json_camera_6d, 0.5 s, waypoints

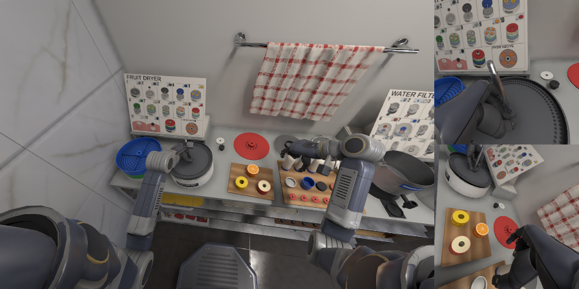R 301 72 601, 4 60 80, -63 -61 48, 46, tips 15 5 125, 15 88 125, 6 43 74, -10 40 66, -22 40 59. L -132 64 711, 39 47 79, 36 71 -60, 12, tips 17 -28 124, 15 -66 125, 7 -45 63, -10 -43 56, -22 -41 51. Base. Head 5 50. Camera 1500, 0 -64 -77
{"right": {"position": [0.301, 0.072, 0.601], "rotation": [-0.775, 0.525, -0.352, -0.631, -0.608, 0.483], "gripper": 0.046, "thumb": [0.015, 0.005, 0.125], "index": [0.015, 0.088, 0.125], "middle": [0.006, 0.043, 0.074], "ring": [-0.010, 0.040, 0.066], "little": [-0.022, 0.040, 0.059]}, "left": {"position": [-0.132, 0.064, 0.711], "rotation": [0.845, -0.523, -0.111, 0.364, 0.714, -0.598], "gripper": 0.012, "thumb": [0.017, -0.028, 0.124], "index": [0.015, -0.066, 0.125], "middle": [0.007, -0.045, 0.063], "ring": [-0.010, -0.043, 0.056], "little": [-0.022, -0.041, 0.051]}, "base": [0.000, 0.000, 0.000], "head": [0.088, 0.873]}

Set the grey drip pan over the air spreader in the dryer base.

{"right": {"position": [0.300, 0.072, 0.601], "rotation": [-0.775, 0.525, -0.352, -0.631, -0.607, 0.483], "gripper": 0.046, "thumb": [0.015, 0.005, 0.124], "index": [0.015, 0.088, 0.125], "middle": [0.006, 0.043, 0.074], "ring": [-0.010, 0.040, 0.066], "little": [-0.021, 0.040, 0.059]}, "left": {"position": [-0.132, 0.072, 0.720], "rotation": [0.845, -0.524, -0.110, 0.366, 0.715, -0.595], "gripper": 0.017, "thumb": [0.017, -0.025, 0.124], "index": [0.015, -0.070, 0.125], "middle": [0.007, -0.045, 0.063], "ring": [-0.010, -0.042, 0.056], "little": [-0.021, -0.041, 0.051]}, "base": [0.000, 0.000, 0.000], "head": [0.090, 0.870]}
